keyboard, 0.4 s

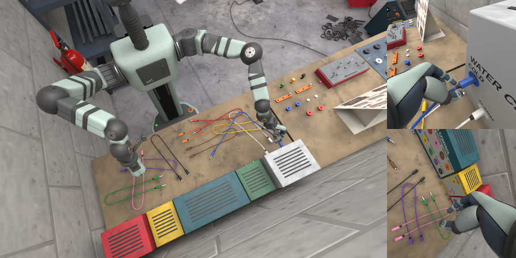R -297 772 129, -35 89 28, 44 42 -79, 12, tips 13 22 105, 13 56 105, 5 37 62, -8 34 56. L 374 949 277, 8 79 -61, -90 -21 -38, 8, tips 12 -24 104, 13 -53 106, 5 -37 62, -8 -34 55. Base. Camera 1092, -7 93 35, 100 8 0

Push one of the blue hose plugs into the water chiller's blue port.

R> x1 L> s2 x8 thumb 0 -4 0 index 2 8 0
